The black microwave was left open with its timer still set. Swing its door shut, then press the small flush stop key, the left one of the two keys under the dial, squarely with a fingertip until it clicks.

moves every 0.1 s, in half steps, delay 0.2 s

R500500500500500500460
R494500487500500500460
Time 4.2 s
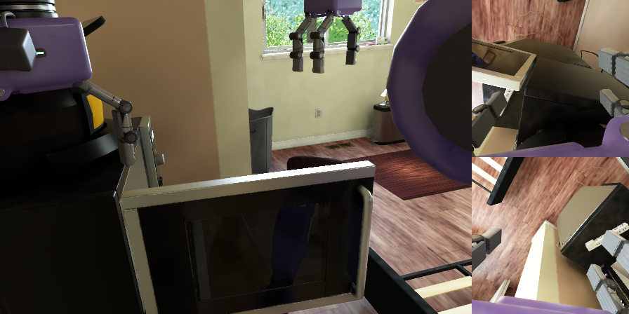C521 R549522427500600500419500441128e617499396 L450536330500600500419500441128e441506253

R485498467500500500460
R473494443
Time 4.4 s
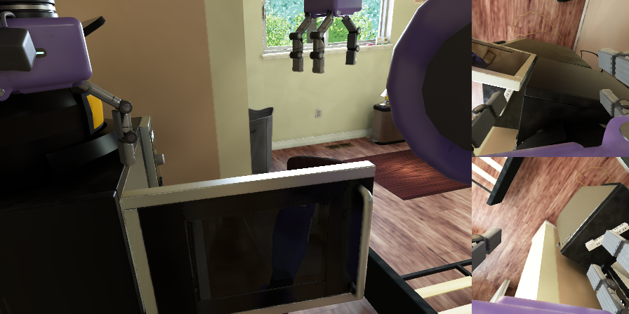C521 R548522426500600500419500441128e617499396 L450536330500600500419500441128e441506253

R465494424e488498501
R460496413498500501460
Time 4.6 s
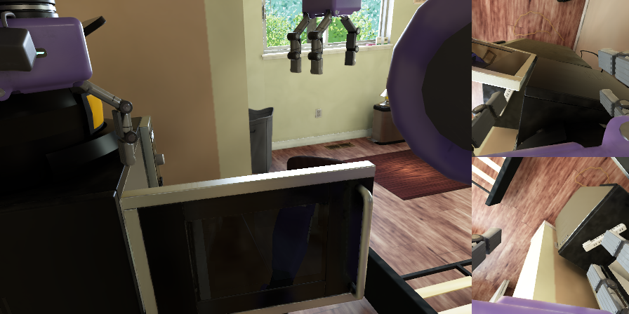C521 R546522422500600500419500441127e617498396 L450536330500600500419500441128e441506253

R457496408498500501460
R456496404498498501460
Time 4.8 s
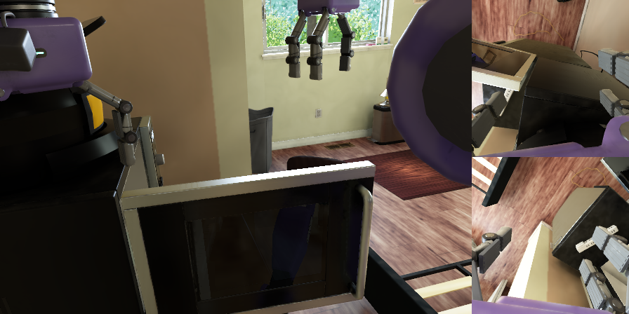C521 R541521410500600501419500441088e615498396 L450536330500600500419500441128e441507253

R455498402498498501460e464492500
R453500404498500501460
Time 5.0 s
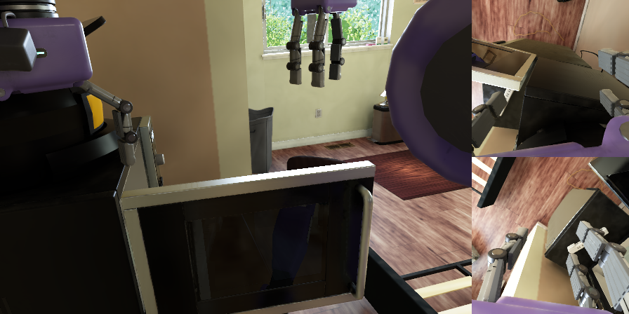C521 R536521400499600501419500441059e612496395 L450536330500600500419500441128e441507253

R452502405498500501465
R453504404
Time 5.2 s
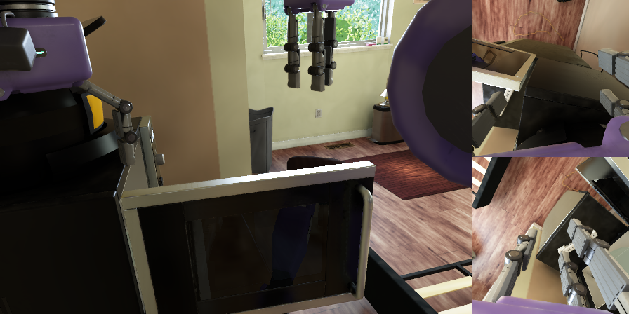C521 R531521389499600501420500441022e607495395 L450536330500600500419500441128e441507253

R455506402e444492497
R454508405499500503500
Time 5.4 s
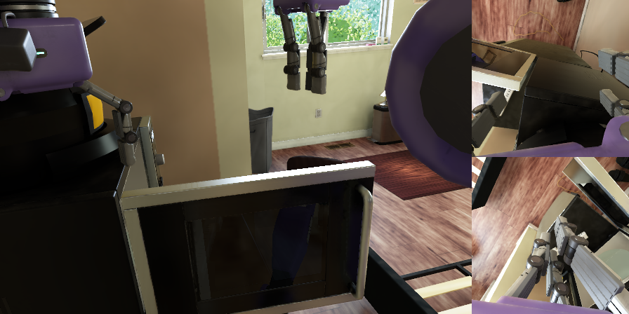C521 R527521381499600501420500441004e605494395 L450536330500600500419500441128e441507253

R454514405
R456518404e433494488
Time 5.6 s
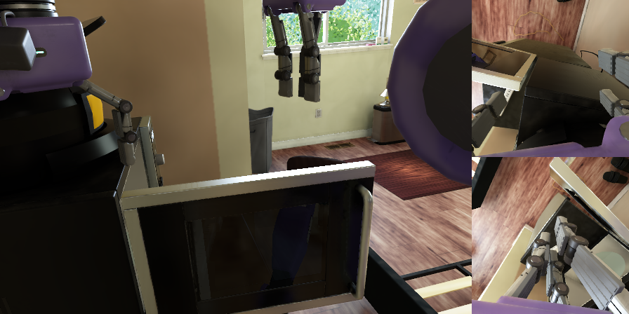C521 R522521370499600501420500440004e599493394 L450536330500600500419500441128e441506253

R457524406e429502488
R459534409498498501500e435500486
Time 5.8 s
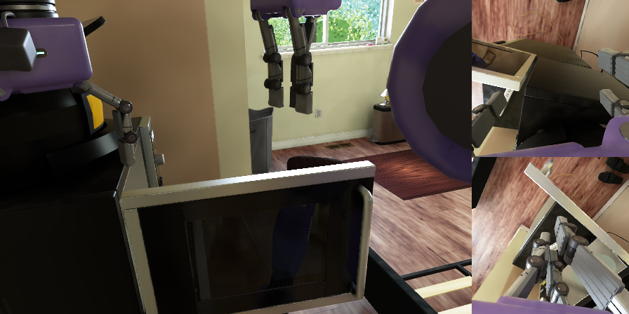C521 R516524357498600501420499441004e588491392 L450536330500600500419500441128e441506253

R465542413e438500484
R473558422499500503500e439522496
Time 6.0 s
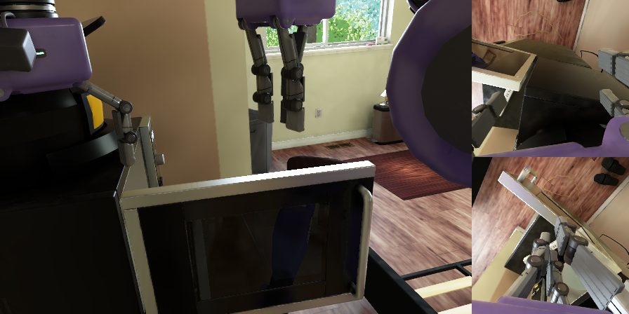C521 R511527347498600501420499440004e580491390 L450536330500600500419500441128e441506253

R484576434499500503500
R501588458498498504500
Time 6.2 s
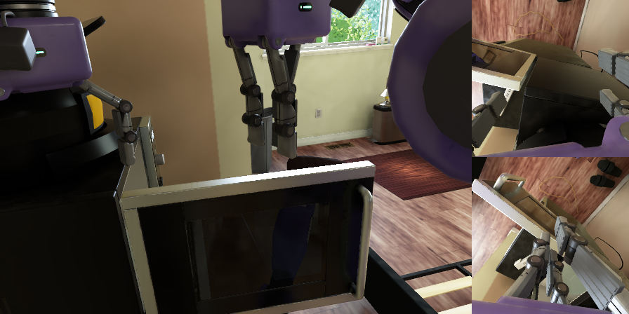C521 R508533338497600502420499440004e573492389 L450536330500600500419500441128e441506253

R519596482
R532590500e518538529
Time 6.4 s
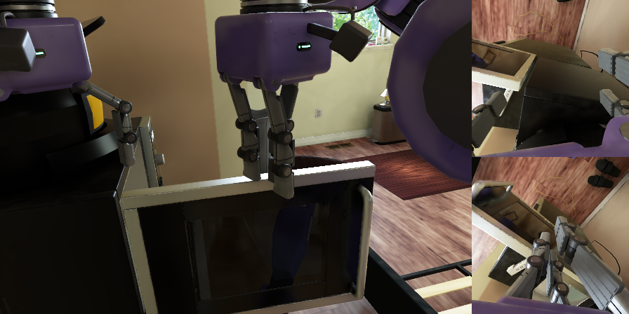C521 R508543332496600502420498440004e569496390 L450536330500600500419500441128e441506253

R535578512e529532528
R531560517
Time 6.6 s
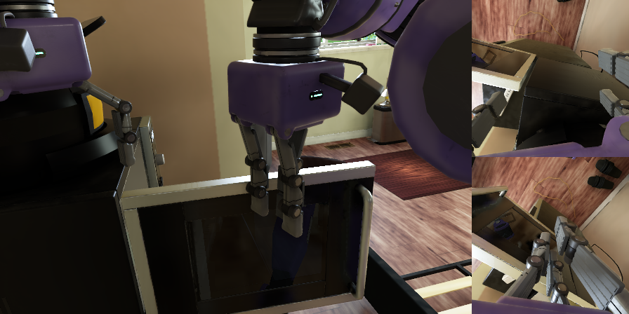C521 R511553332496600501421497439004e571500393 L450536330500600500419500441128e441506253

R525542515
R514522510500500500500
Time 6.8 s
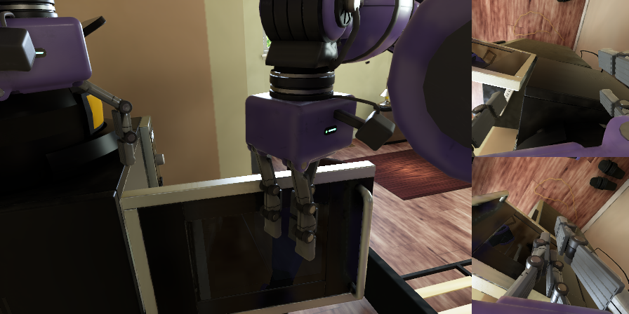C521 R515561334495600501421497439004e574504396 L450536330500600500419500441128e441506253

R505508504
hold
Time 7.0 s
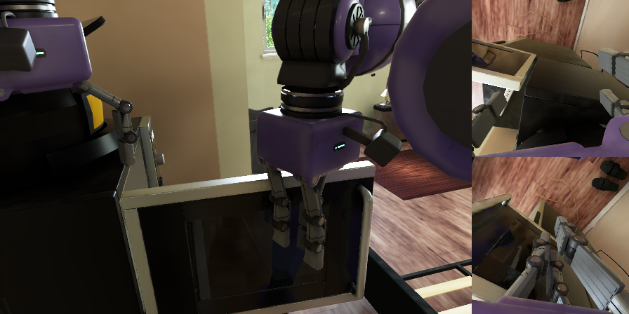C521 R517563335495600501421497439004e576505397 L450536330500600500419500441128e441506253

hold
R503502512502496506500
R506504527505494514500
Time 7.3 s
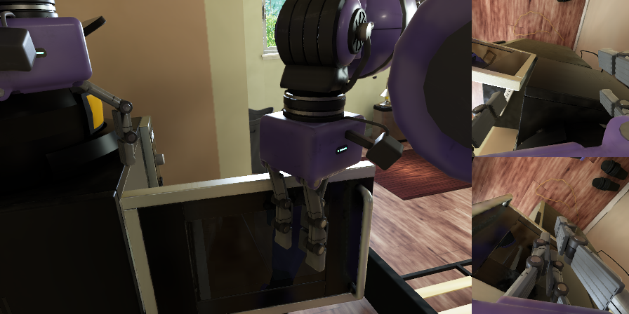C521 R517564335495600501421497439004e576505397 L450536330500600500419500441128e441506253

R508506540505494518500
R507506549506492520500
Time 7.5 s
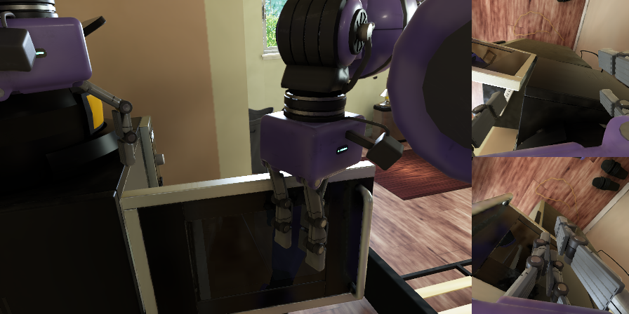C521 R517564337492600502422495438004e580506399 L450536330500600500419500441128e441506253

R506508559506490523500
R504510565506488527500e596530517
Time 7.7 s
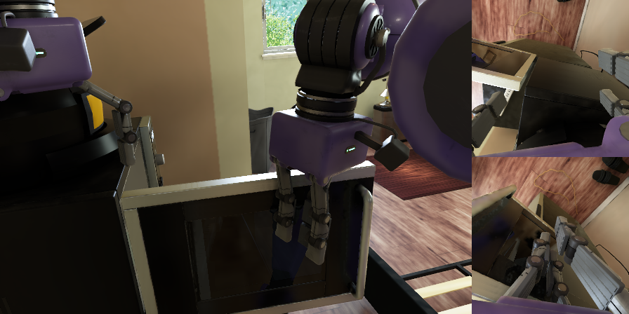C521 R518564340486599503423491436004e584507400 L450536330500600500419500441128e441506253

R498512572508488529500e603532512
R490512574509488530500e601536506
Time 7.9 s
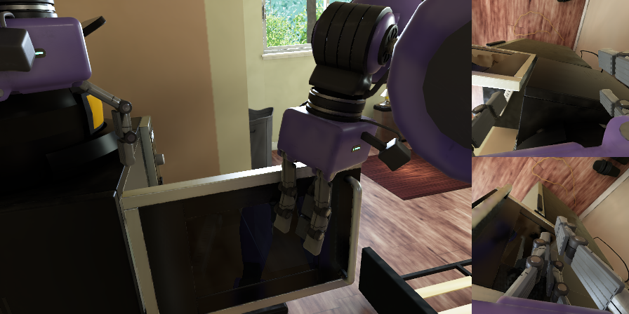C521 R519565347478597505427487433004e593511403 L450536330500600500419500441128e441506253

R482512576509488530500e595536500
R479512575509488530500
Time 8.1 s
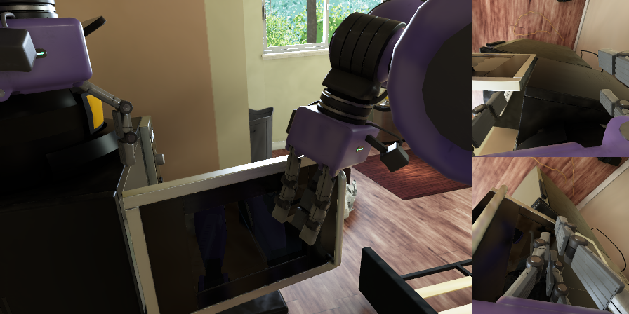C521 R518567357464593507433479428004e610516404 L450536330500600500419500441128e441506253

R472512575509488530500
R463512574509486530500
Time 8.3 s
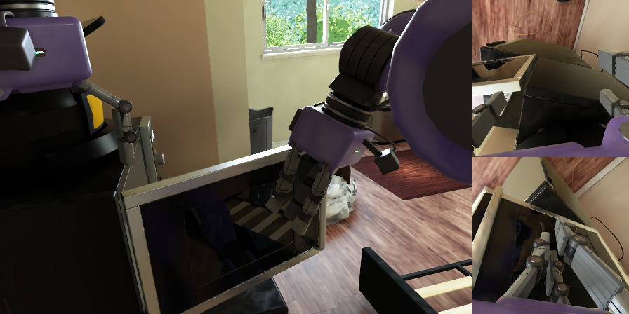C521 R516568365453588508440474424004e619520404 L450536330500600500419500441128e441507253

R457512571510486532500
R451514570508488533500
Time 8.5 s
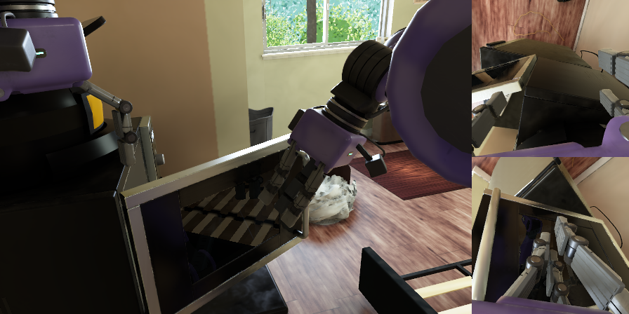C521 R513570373443582508447470421004e626524403 L450536330500600500419500441128e441507253

R443514566507488532500e514524500
R438514562509488530500
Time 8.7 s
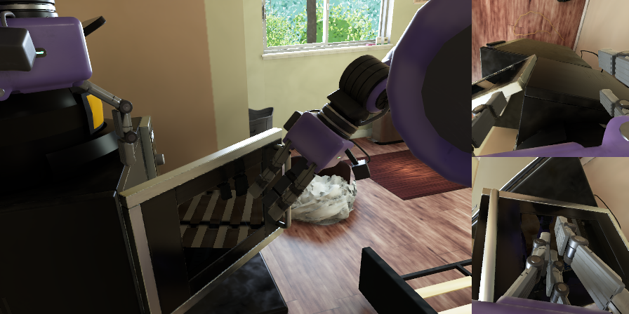C521 R508571381433574507455467417004e630528403 L450536330500600500419500441128e441507253

R431514555508488533500
R425516549508488533500
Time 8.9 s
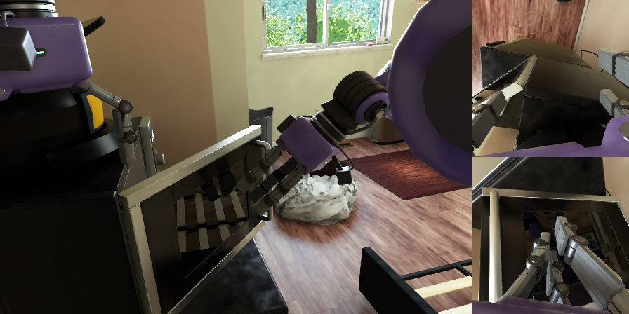C521 R501573388425565506463465414004e630530403 L450536330500600500419500441128e441506253

R418516544507488532500
R415516539507488532500
